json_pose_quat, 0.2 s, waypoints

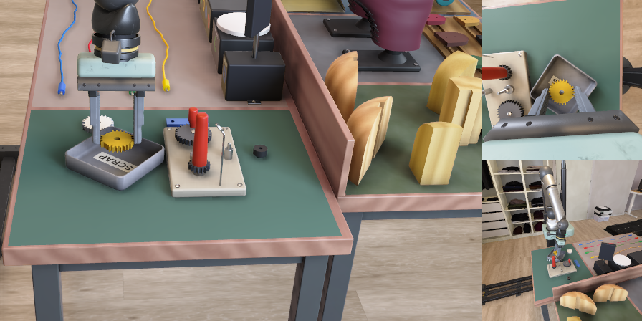R 435 -59 51, 0 -22 -98, -100 0 0, 50. Camera 426 -1066 642, 17 83 -53, 99 -15 8
{"arm": {"position": [0.435, -0.059, 0.051], "rotation": [0.079, 0.703, -0.703, 0.078], "gripper": 0.050}}

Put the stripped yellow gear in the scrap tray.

{"arm": {"position": [0.435, -0.059, 0.040], "gripper": 0.040}}
